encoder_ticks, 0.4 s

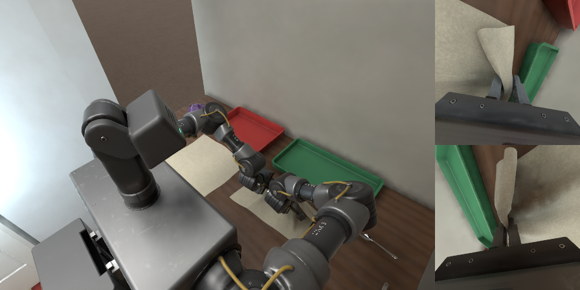R joints 79 6 -121 93 -53 -57 82, 583 -66 868, 69 1 -72, -72 -1 -69, 6. L joints 79 5 -121 92 -55 -56 85, 584 65 870, 70 0 -72, 72 1 70, 22. Torso joints 823. Base. Camera 8 -310 1755, 45 58 -68, 73 -67 -9
2941,2116,676,3102,1442,1404,2983,6,2948,2105,669,3099,1427,1409,3019,22,823,0,0,2048

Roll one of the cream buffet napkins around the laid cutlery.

2891,2079,579,3104,1524,1152,3017,6,2885,2070,595,3097,1457,1151,3069,18,823,0,0,2048
